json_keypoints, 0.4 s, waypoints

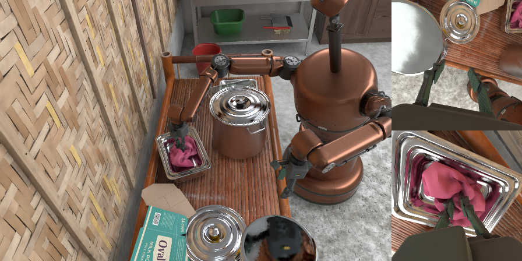R 821 -451 114, 3 -2 -100, 20 -98 3, 19. L 814 219 421, 5 -18 -98, -67 -73 10, 70. Camera 1479 614 1468, -42 -57 -70, -75 65 -8
{"right": {"points": [818.1, -448.1, 233.6, 817.2, -431.5, 113.2, 825.1, -469.7, 114.2]}, "left": {"points": [808.3, 240.5, 538.5, 783.8, 185.9, 425.2, 844.2, 251.8, 416.1]}}

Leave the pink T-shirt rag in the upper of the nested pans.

{"right": {"points": [817.5, -448.3, 232.9, 814.9, -423.7, 112.2, 826.2, -478.0, 113.7]}, "left": {"points": [808.3, 240.6, 538.6, 783.8, 186.0, 425.2, 844.3, 251.8, 416.1]}}
